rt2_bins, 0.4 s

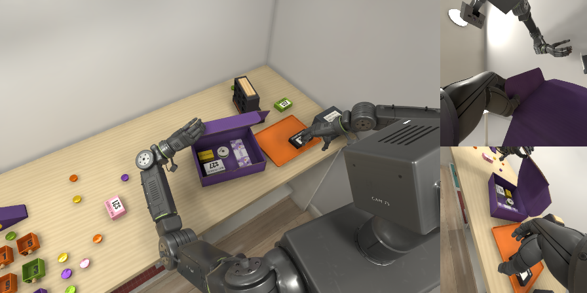R 429 -237 133, 1 1 -100, 71 71 1, 58, tips 13 4 105, 17 74 106, 3 74 105, -11 75 102, -23 76 91. L 591 142 233, 58 -81 0, 62 45 -64, 1, tips 19 -43 97, 15 -59 104, 3 -55 102, -10 -62 102, -23 -63 92. Base. Camera 26 287 865, 57 -22 -79, -38 -92 -2

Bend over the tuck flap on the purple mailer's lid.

0 136 132 131 126 107 145 121 128 135 128 128 121 128 128 123 129 128 123 128 128 122 129 132 128 141 110 222 114 217 127 138 131 129 122 129 128 122 129 128 122 128 128 123 128 128 128 128
